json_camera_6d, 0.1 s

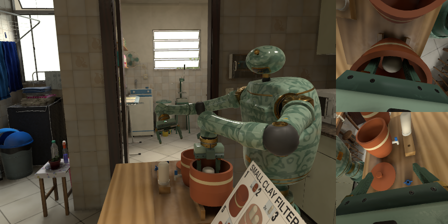R 15 150 1290, 27 77 -58, -96 20 -18, 110. L 160 245 920, 2 98 18, 100 -2 1, 60. Base. Camera 540, -2 -98 -18
{"right": {"position": [0.015, 0.150, 1.290], "rotation": [0.026, -0.605, -0.796, -0.964, 0.196, -0.181], "gripper": 0.110}, "left": {"position": [0.160, 0.245, 0.920], "rotation": [-0.015, -0.184, 0.983, 1.000, -0.020, 0.011], "gripper": 0.060}, "base": [0.000, 0.000, 0.000]}

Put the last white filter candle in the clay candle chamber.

{"right": {"position": [0.015, 0.150, 1.290], "rotation": [0.026, -0.605, -0.796, -0.964, 0.196, -0.181], "gripper": 0.110}, "left": {"position": [0.159, 0.241, 0.920], "rotation": [-0.015, -0.184, 0.983, 1.000, -0.020, 0.012], "gripper": 0.060}, "base": [0.000, 0.000, 0.000]}
